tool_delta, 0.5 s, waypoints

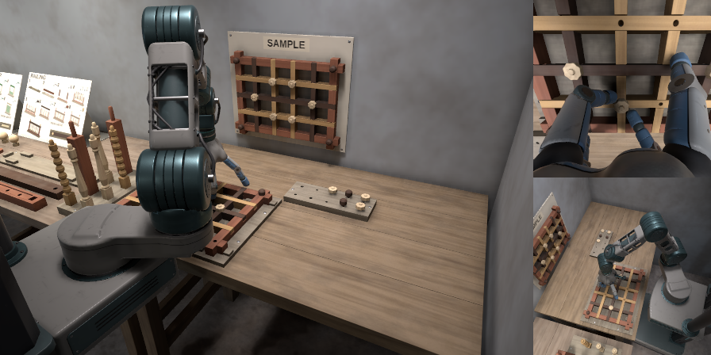R -177 560 950, 0 100 0, -30 0 96, 30, tips 0 -25 157, 105 0 152, 0 25 157, -103 0 152. Base. Camera 1410, -1 48 87, 100 3 0

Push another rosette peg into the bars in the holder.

R499500491500500500502t500499500i519500485m500500500r480500485 B500500500
